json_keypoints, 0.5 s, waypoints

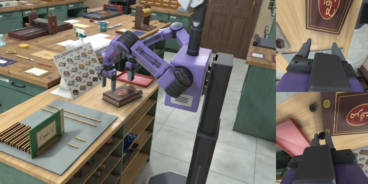R 469 -261 898, 0 0 -100, 25 97 0, 23. L 519 -2 923, -2 -5 -100, -94 34 0, 71. Base. Camera -96 1331 1614, 27 -86 -44, -94 -34 8
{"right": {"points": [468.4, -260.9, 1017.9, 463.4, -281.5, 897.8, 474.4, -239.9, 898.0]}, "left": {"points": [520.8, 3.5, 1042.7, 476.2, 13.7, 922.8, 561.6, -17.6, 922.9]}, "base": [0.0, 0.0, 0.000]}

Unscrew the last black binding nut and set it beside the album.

{"right": {"points": [459.4, -275.6, 1016.4, 449.2, -277.0, 896.4, 469.1, -274.2, 896.4]}, "left": {"points": [520.7, 3.8, 1042.6, 476.2, 13.8, 922.7, 561.5, -17.3, 922.9]}}
